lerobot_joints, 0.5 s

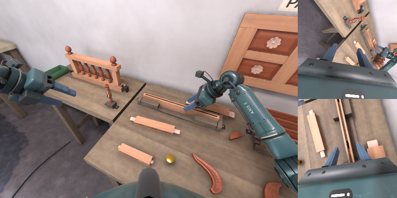R joints 38 31 -24 89 -114 86 -37, 550 -185 75, 25 51 -82, 89 -45 -1, 54. L joints 28 71 -13 119 -90 75 50, 447 288 207, 43 -43 -79, 13 -84 53, 62. Torso joints 348. Base. Head 0 42. Camera 113 0 503, 74 0 -67, 0 -100 0
{"right_j1.pos": 38.4, "right_j2.pos": 31.5, "right_j3.pos": -24.4, "right_j4.pos": 89.1, "right_j5.pos": -114.5, "right_j6.pos": 85.9, "right_j7.pos": -37.1, "right_grip.pos": 49, "left_j1.pos": 28.1, "left_j2.pos": 71.1, "left_j3.pos": -12.9, "left_j4.pos": 119.3, "left_j5.pos": -90.5, "left_j6.pos": 75.0, "left_j7.pos": 49.9, "left_grip.pos": 56, "t1.pos": 348.4, "forward.pos": 0.0, "left.pos": 0.0, "turn_left.pos": 0.0, "pan.pos": 0.0, "tilt.pos": 42.0}

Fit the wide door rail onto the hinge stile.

{"right_j1.pos": 41.9, "right_j2.pos": 33.1, "right_j3.pos": -20.7, "right_j4.pos": 97.5, "right_j5.pos": -115.0, "right_j6.pos": 100.3, "right_j7.pos": 3.0, "right_grip.pos": 71, "left_j1.pos": 28.0, "left_j2.pos": 71.1, "left_j3.pos": -12.9, "left_j4.pos": 119.3, "left_j5.pos": -90.5, "left_j6.pos": 74.9, "left_j7.pos": 49.9, "left_grip.pos": 56, "t1.pos": 348.7, "forward.pos": 0.1, "left.pos": 0.1, "turn_left.pos": 0.0, "pan.pos": 0.0, "tilt.pos": 41.9}
